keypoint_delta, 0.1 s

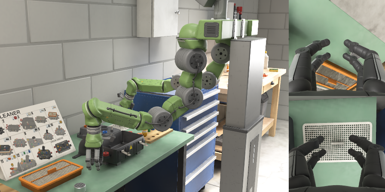R -147 628 2092, -34 91 24, 58 -1 82, 56, tips 18 -36 147, 18 35 147, -18 35 147, -18 -36 147. L -209 614 1320, 0 100 1, -6 1 -100, 30, tips 18 23 147, 18 -23 146, -18 -23 147, -18 23 147. Base. Camera 1480, 0 23 97, 100 -1 0

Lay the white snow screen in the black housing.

R500502503497499495501499503t500500500i500500500m500500500r500500500 L500500500501500495501500504t500499500i500500500m500500500r500501500 B500500500
